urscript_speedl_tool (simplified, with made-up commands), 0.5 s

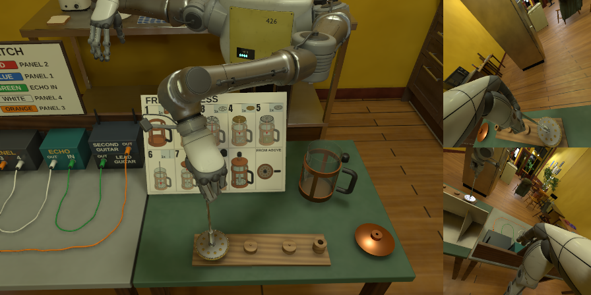R -345 478 1008, 0 100 0, -30 0 -95, 104, tips 9 -10 133, 25 112 135, 7 113 135, -11 113 131. L -42 578 486, 7 100 0, -47 4 88, 0, tips 18 -42 122, 19 -57 123, 7 -49 68, -11 -47 60. Base. Camera 803, -1 67 74, 100 2 0

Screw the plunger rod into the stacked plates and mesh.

right: speedl(in_tool([-0.001, 0.000, 0.000, 0.00, 0.00, 0.00]), a=5)
right: rq_move(0)
right: set_thumb([0.000, 0.000, 0.000])
right: set_index([0.000, 0.000, 0.000])
right: set_middle([0.000, 0.000, 0.000])
right: set_ring([0.000, 0.000, 0.000])
left: speedl(in_tool([-0.006, -0.005, 0.005, -0.03, 0.04, 0.00]), a=5)
left: rq_move(255)
left: set_thumb([0.000, 0.000, -0.001])
left: set_index([0.000, 0.000, 0.000])
left: set_middle([0.000, 0.000, 0.000])
left: set_ring([0.000, 0.000, 0.000])
set_base([0.000, 0.000, 0.000])
